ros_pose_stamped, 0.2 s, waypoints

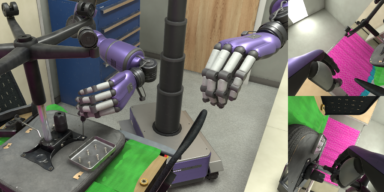R 548 -609 893, -15 -96 -23, 98 -18 10, 23, tips 24 56 217, 37 105 219, 7 106 218, -22 101 211, -48 106 191. L 951 -256 1123, 31 -46 -83, -19 83 -53, 30, tips 26 -54 218, 37 -110 219, 7 -110 219, -22 -111 213, -48 -115 191. Camera 1647 -705 1605, -81 26 -52, 29 96 2
right_pose: {position: {x: 0.5477, y: -0.6090, z: 0.8926}, orientation: {x: 0.621, y: 0.478, z: -0.451, w: 0.426}}
right_gripper: {position: 0.0231}
right_thumb: {thumb_x: 0.0242, thumb_y: 0.0565, thumb_z: 0.2170}
right_index: {index_x: 0.0372, index_y: 0.1052, index_z: 0.2191}
right_middle: {middle_x: 0.0074, middle_y: 0.1063, middle_z: 0.2179}
right_ring: {ring_x: -0.0220, ring_y: 0.1013, ring_z: 0.2114}
right_little: {little_x: -0.0483, little_y: 0.1056, little_z: 0.1909}
left_pose: {position: {x: 0.9513, y: -0.2558, z: 1.1234}, orientation: {x: -0.137, y: 0.947, z: -0.259, w: 0.128}}
left_gripper: {position: 0.0298}
left_thumb: {thumb_x: 0.0259, thumb_y: -0.0538, thumb_z: 0.2179}
left_index: {index_x: 0.0365, index_y: -0.1098, index_z: 0.2195}
left_middle: {middle_x: 0.0072, middle_y: -0.1097, middle_z: 0.2188}
left_ring: {ring_x: -0.0217, ring_y: -0.1112, ring_z: 0.2128}
left_little: {little_x: -0.0480, little_y: -0.1146, little_z: 0.1911}

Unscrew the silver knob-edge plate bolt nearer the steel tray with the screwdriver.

right_pose: {position: {x: 0.5475, y: -0.6096, z: 0.8918}, orientation: {x: 0.624, y: 0.473, z: -0.461, w: 0.417}}
right_gripper: {position: 0.0084}
right_thumb: {thumb_x: 0.0312, thumb_y: 0.0825, thumb_z: 0.2090}
right_index: {index_x: 0.0358, index_y: 0.0837, index_z: 0.2116}
right_middle: {middle_x: 0.0074, middle_y: 0.1049, middle_z: 0.2173}
right_ring: {ring_x: -0.0220, ring_y: 0.1009, ring_z: 0.2113}
right_little: {little_x: -0.0483, little_y: 0.1055, little_z: 0.1909}
left_pose: {position: {x: 0.9521, y: -0.2557, z: 1.1226}, orientation: {x: -0.137, y: 0.948, z: -0.259, w: 0.128}}
left_gripper: {position: 0.0299}
left_thumb: {thumb_x: 0.0260, thumb_y: -0.0538, thumb_z: 0.2180}
left_index: {index_x: 0.0365, index_y: -0.1102, index_z: 0.2199}
left_middle: {middle_x: 0.0072, middle_y: -0.1099, middle_z: 0.2189}
left_ring: {ring_x: -0.0217, ring_y: -0.1111, ring_z: 0.2128}
left_little: {little_x: -0.0479, little_y: -0.1151, little_z: 0.1911}
